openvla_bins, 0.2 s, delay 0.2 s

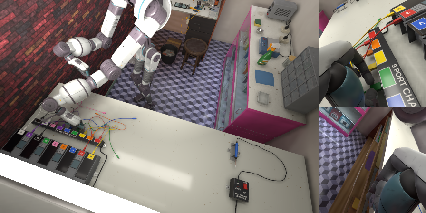R -592 -241 1276, -8 64 77, 94 31 -16, 0, tips 29 54 100, 26 59 153, 9 54 93. L -576 161 1130, 0 61 79, -98 -18 13, 1, tips 24 -43 133, 28 -73 136, 9 -56 78. Base. Camera 1102, 5 -50 -86

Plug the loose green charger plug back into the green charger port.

128 128 128 128 128 128 0 128 128 128 128 128 128 128 128 128 128 128 128 128 128 128 0 128 128 128 128 128 128 128 128 128 128 128 128
